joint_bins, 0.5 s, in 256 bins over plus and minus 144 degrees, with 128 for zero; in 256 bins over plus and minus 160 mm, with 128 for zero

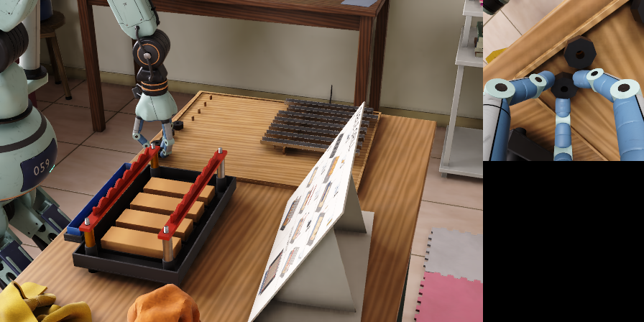R joints -10 18 130 -5 22 -12, 331 65 809, 0 0 -100, 90 44 0, 24, tips 0 -19 146, 17 10 146, -18 10 146. Torso joints 211. Base. Camera 1010 -1247 1585, -30 82 -48, 94 33 -1

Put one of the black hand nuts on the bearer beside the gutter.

132 121 126 130 138 116 17 128 128 128 128 128 128 128 128 128 128 128 128 128
